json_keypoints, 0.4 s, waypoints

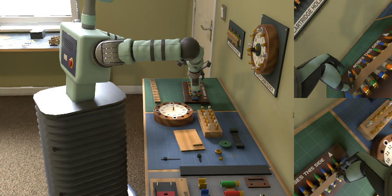R 550 -182 55, 37 63 -68, -30 -61 -73, 0, tips 12 31 105, 18 44 105, 3 44 106. L 665 -50 55, 10 -6 -99, -85 52 -12, 29, tips 12 -11 105, 13 -68 105, 5 -36 62. Base. Camera -437 -1441 753, 44 79 -42, 87 -49 -1
{"right": {"points": [505.3, -257.3, 136.6, 552.7, -175.6, 62.0, 546.7, -187.9, 47.3], "thumb": [12.4, 31.3, 104.5], "index": [17.5, 44.4, 105.5], "middle": [2.8, 43.8, 105.5]}, "left": {"points": [652.9, -42.3, 174.6, 644.2, -36.8, 52.6, 685.8, -62.3, 58.3], "thumb": [12.3, -10.6, 104.5], "index": [13.0, -68.2, 105.3], "middle": [5.3, -36.4, 62.0]}, "base": [0.0, 0.0, 0.000]}

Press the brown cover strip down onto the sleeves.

{"right": {"points": [504.5, -258.2, 140.0, 554.0, -172.2, 70.4, 543.8, -193.0, 45.7], "thumb": [12.4, 26.2, 104.5], "index": [17.5, 51.9, 105.5], "middle": [2.8, 53.1, 105.6]}, "left": {"points": [652.6, -42.2, 172.1, 643.6, -36.4, 49.9, 686.5, -62.7, 56.1], "thumb": [14.2, -8.6, 105.1], "index": [13.0, -68.1, 105.3], "middle": [5.3, -36.5, 61.7]}, "base": [0.0, -0.1, 0.000]}
